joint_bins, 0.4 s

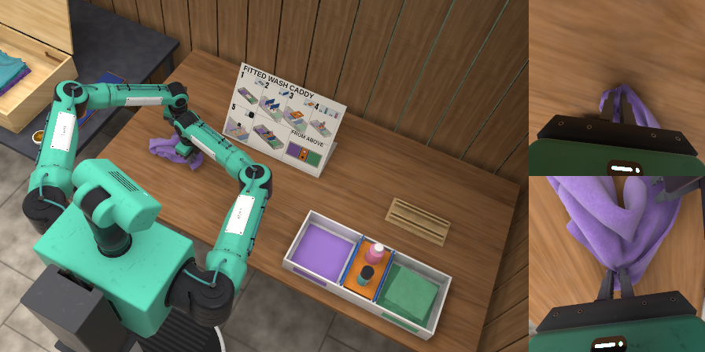R joints 81 -9 -100 61 85 -78 -14, 606 165 24, 2 0 -100, 99 -10 2, 12. L joints 90 35 -113 73 98 -68 46, 698 271 18, -1 -1 -100, 16 -99 1, 11. Torso joints 615. Base. Camera -264 -488 1562, 51 21 -84, 46 -89 6

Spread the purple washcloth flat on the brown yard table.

130 131 129 134 128 127 125 14 130 129 128 133 127 127 131 12 128 128 128 128
